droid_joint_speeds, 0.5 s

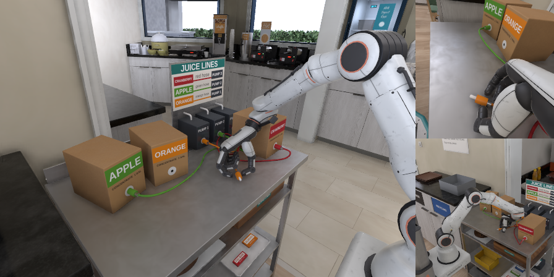R joints 25 36 91 -114 -84 116, 577 -80 0, -34 22 -92, 63 77 -5, 15, tips 24 41 154, 24 92 156, 9 62 105, -14 57 94, -30 55 85. Torso joints 466. Base. Camera 172 521 504, 62 -66 -44, -72 -69 2

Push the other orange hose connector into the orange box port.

[0.00, 0.00, 0.01, 0.00, 0.00, -0.01, 0.94, 0.003, 0.009, 0.000, 0.003, -0.008, 0.000, 0.000, 0.000, 0.000, 0.000, 0.000, 0.000, 0.000, 0.000, 0.000, 0.000, 0.000, 0.000, 0.000]
